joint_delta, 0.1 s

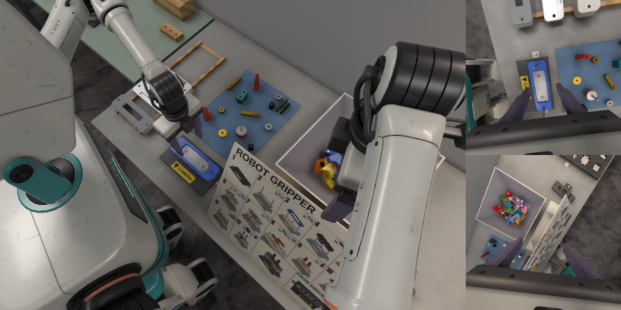R joints 143 37 -117 80 -52 105 -85, 450 -251 417, 0 1 -100, -84 -55 0, 107. L joints 108 39 -116 131 -88 70 11, 319 140 98, 0 -1 -100, 97 23 -1, 70. Torso joints 365. Base. Camera 235 -312 900, 19 38 -90, 83 -56 -7

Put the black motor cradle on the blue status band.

R511535457497478495610500 L500499500499500500501500 B500500500
